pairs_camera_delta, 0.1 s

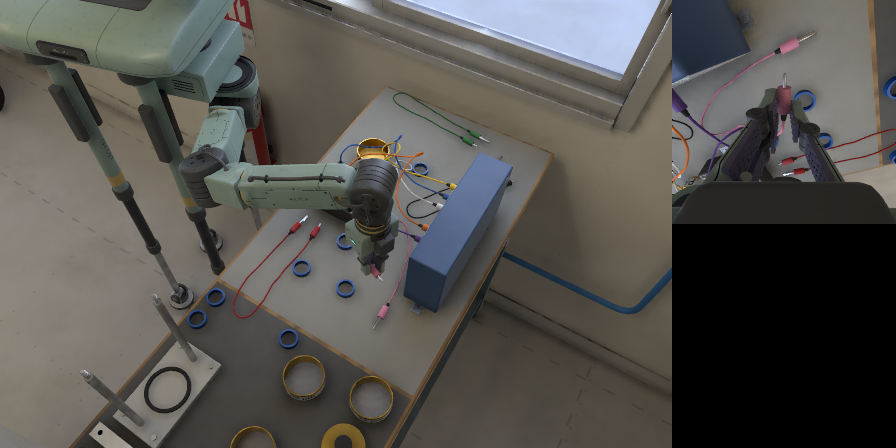R 69 80 1095, 3 57 82, -82 48 -31, 12. Base. Camera 1963, -3 -57 -82

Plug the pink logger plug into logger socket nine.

position x=+8 y=-10 z=+7 rotation rx=-0.2 ry=-5.2 rz=-7.4 grip=-12 | base forward=+0 left=+0 turn_left=+0.0
